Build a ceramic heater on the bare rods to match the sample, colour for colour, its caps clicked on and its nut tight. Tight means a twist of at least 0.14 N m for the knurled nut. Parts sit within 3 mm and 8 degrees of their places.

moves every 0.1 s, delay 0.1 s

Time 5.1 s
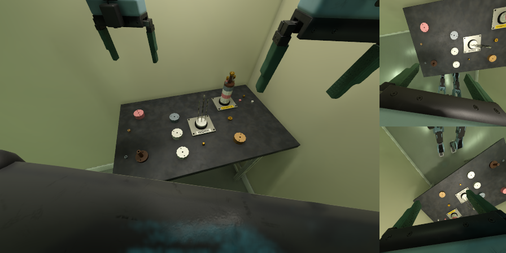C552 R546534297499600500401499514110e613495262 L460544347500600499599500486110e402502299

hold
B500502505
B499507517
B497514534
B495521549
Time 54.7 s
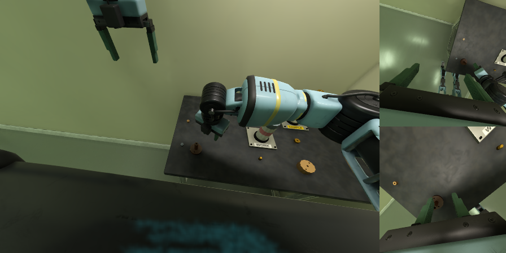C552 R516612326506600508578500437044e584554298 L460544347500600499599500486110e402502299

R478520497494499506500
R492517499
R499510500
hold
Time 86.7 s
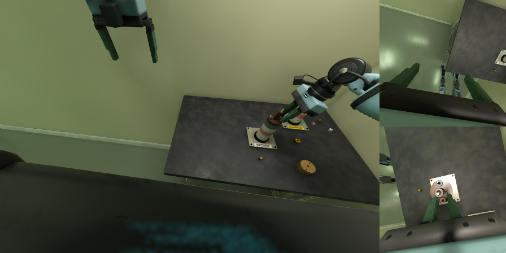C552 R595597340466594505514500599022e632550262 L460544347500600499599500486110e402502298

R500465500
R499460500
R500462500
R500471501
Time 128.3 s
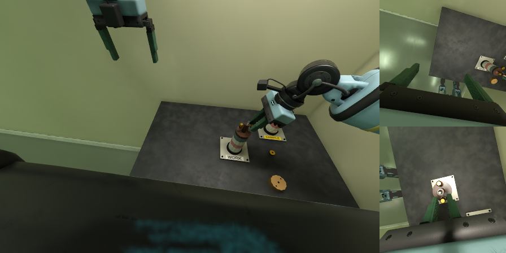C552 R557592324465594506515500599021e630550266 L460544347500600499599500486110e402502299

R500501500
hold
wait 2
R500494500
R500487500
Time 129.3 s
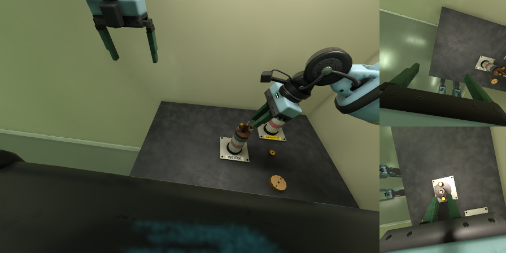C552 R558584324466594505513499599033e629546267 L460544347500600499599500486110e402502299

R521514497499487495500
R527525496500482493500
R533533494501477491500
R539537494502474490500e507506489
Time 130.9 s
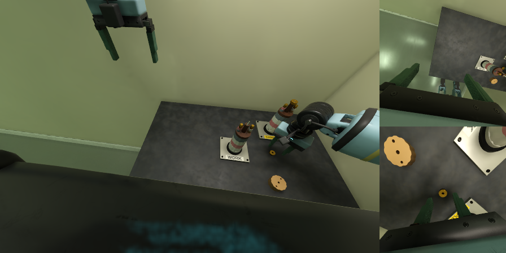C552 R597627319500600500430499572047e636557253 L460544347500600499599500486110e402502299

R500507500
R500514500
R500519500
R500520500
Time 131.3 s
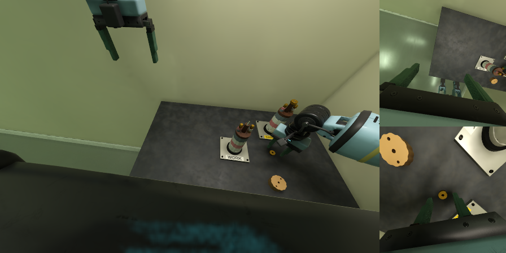C552 R597632319500600500430499572047e635559254 L460544347500600499599500486110e402502299

R500518500
R500514500
hold
R500502500
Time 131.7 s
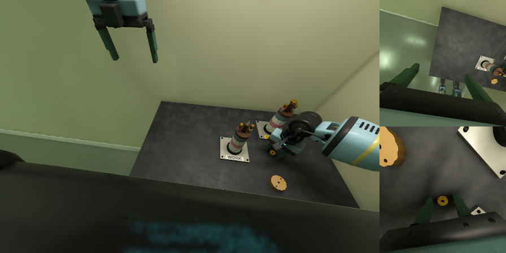C552 R597638319500600500430499572047e634561255 L460544347500600499599500486110e402502299

hold
R500500500500500500460
R500500500500500500460
R500500500500500500462
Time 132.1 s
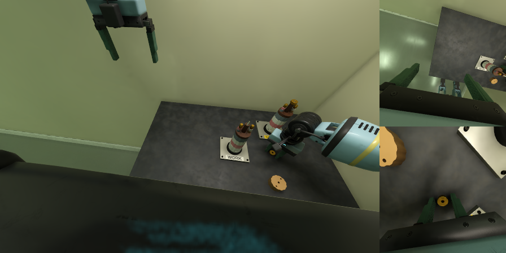C552 R597638319500600500430499572030e634561255 L460544347500600499599500486110e402502299

hold
hold
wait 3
R500495500e501494501
R499487500
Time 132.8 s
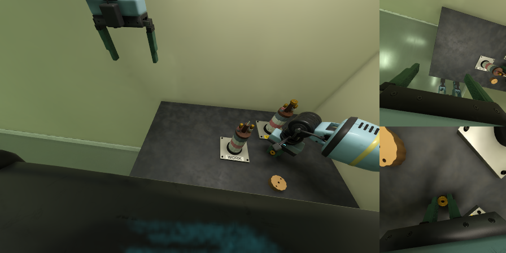C552 R597637319500600500430499572022e635560255 L460544347500600499599500486110e402502299

R496475501
R491465502
R483457503500499500500
R477454505
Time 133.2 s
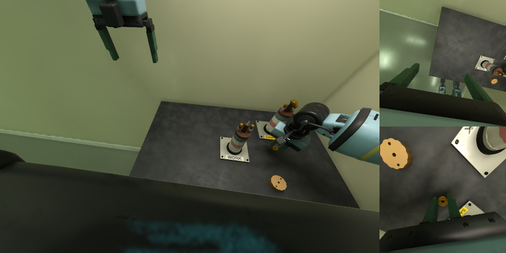C552 R593623320500600501430499571022e635556256 L460544347500600499599500486110e402502299

R474454505499499500500
R472454506499499500500
R471454506
R471455506500499500500e487481521
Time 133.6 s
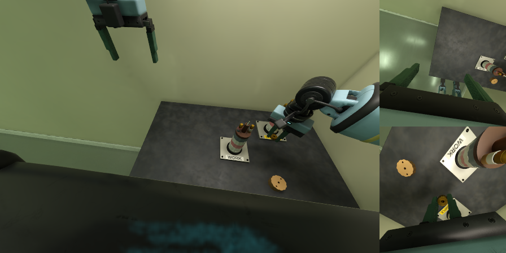C552 R581603322500600500429499571022e631550263 L460544347500600499599500486110e402502298

R469456506500498500500
R467459506
R467468506
R469475507500499500500
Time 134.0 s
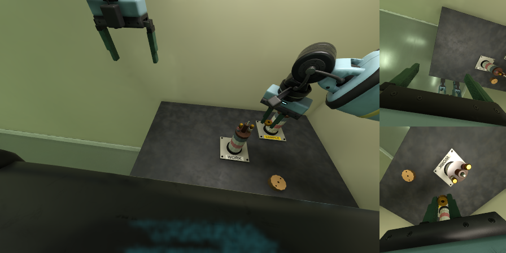C552 R567585325500600500428499569022e624543274 L460544347500600499599500486110e402502299

R476486505
R483495503
hold
R498500501
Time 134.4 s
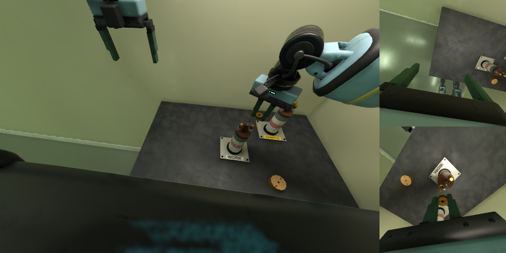C552 R559582326500600500427500569022e619541279 L460544347500600499599500486110e402502299

hold
hold
R496500499
R492501498
R488502496
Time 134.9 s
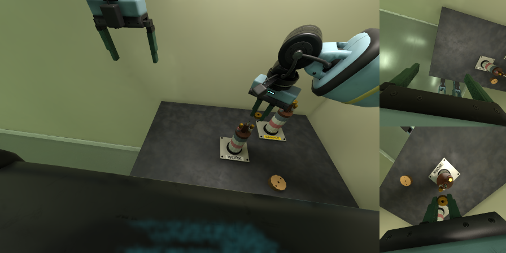C552 R558582326499600500427499569022e618541279 L460544347500600499599500486110e402502299

R487503496
R489505497
R494507499
R498507500
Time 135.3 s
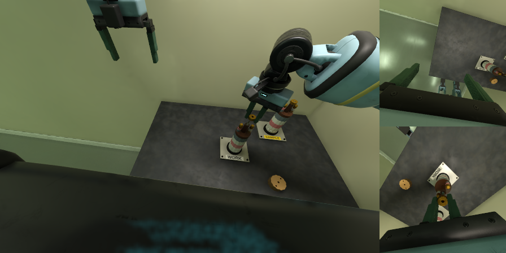C552 R553584325500600500427500569022e616542282 L460544347500600499599500486110e402502299

R500506500
R500504499
hold
hold
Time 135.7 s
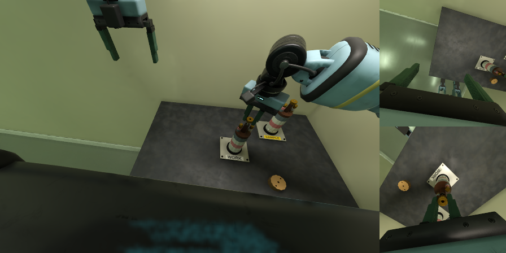C552 R553586325499600500427500569022e616543282 L460544347500600499599500486110e402502299

hold
R500501500
R500504500
R500505500
R500504500500503500500
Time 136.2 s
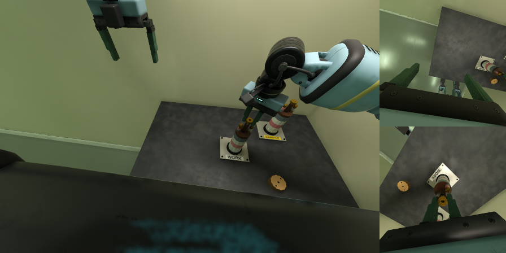C552 R553587325500600500427500569022e616544281 L460544347500600499599500486110e402502299

R500503500500521500500
R500501500500540500500e501497500
R500501500500549500500
R500501500500551500500
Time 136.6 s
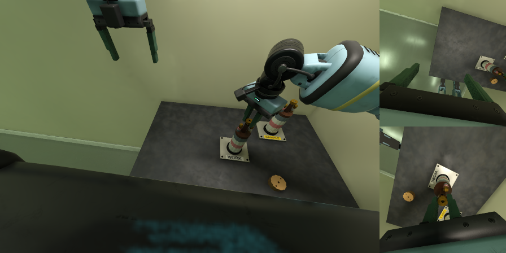C552 R553587324499600500468500595022e616543281 L460544347500600499599500486110e402502299

R500501500500551500500
R500501500500551500500
R500501500500551500500e500497500
R500501500500551500500
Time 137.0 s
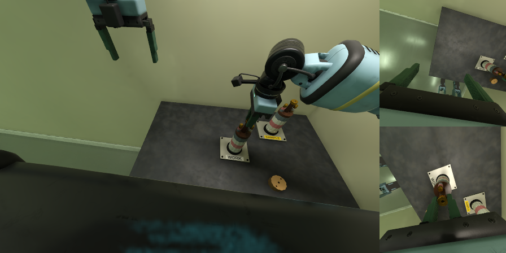C552 R553587324499600500543500590022e616542281 L460544347500600499599500486110e402502299

R500501500500551500500
R500501500500551500500
R500501500500551500500
R500501500500551500500
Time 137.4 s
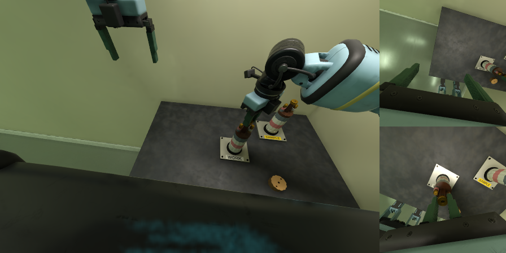C552 R553587324499600500594501535022e616542281 L460544347500600499599500486110e402502298

R500501500500551500500e500497500
R500501500500551500500
R500501500500551500500
R500501500500550500500
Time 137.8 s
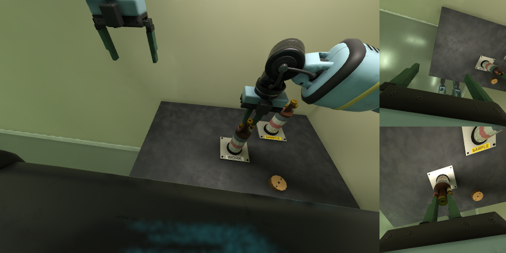C552 R553587324499600500592501461022e617541281 L460544347500600499599500486110e402502298

R500501500500551500500
R500501500500551500500e499497500
R500501500500550500500
R500501500500551500500
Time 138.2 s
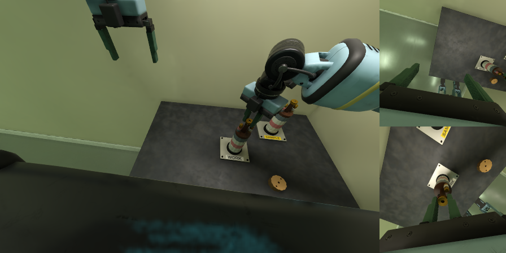C552 R553587325499600501540501408022e616541281 L460544347500600499599500486110e402502299

R500501500500551500500
R499501500500547500500
R499501500500529500500
R500501500500510500500
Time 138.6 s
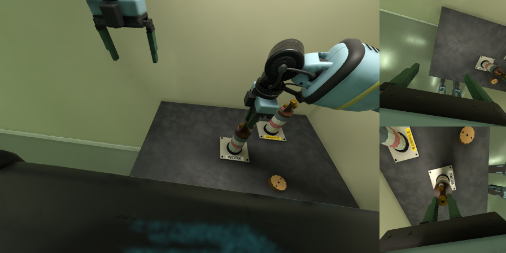C552 R553587325500600501478500403022e616541281 L460544347500600499599500486110e402502299

hold
hold
R499501500500477500510e500498500
R499501500500454500509
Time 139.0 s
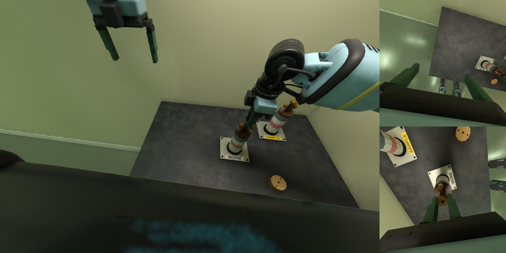C552 R553587325500600501480500402023e617541281 L460544347500600499599500486110e402502299

R500501500500446500500
R500500500500445500500
R500500500500445500500
R500500501500446500500
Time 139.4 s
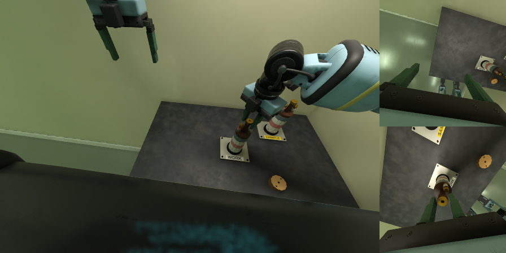C552 R553588324499600500557501418031e616541281 L460544347500600499599500486110e402502299

R500500501500446500500e500499500
R500500500500445500500
R500499500500445500500
R500500500500446500500
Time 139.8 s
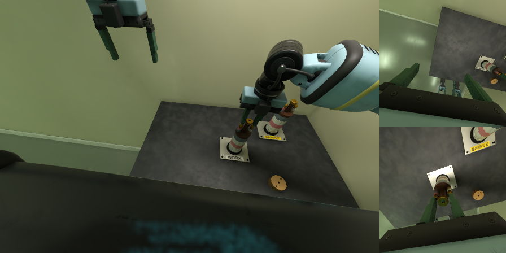C552 R553588325500600500599500486031e616541281 L460544347500600499599500486110e402502299

R500500500500446501500
R500500500500445501500
R501500500500445500500e500499500
R500500500500446500500
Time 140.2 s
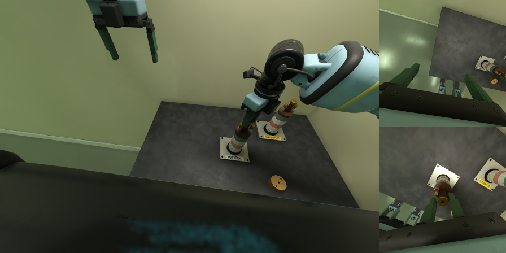C552 R553588325499600500571501571031e616542281 L460544347500600499599500486110e402502299

R500500500500446500500
R500501500500445500500
R500501500500445500500
R500500500500445500500e500499500
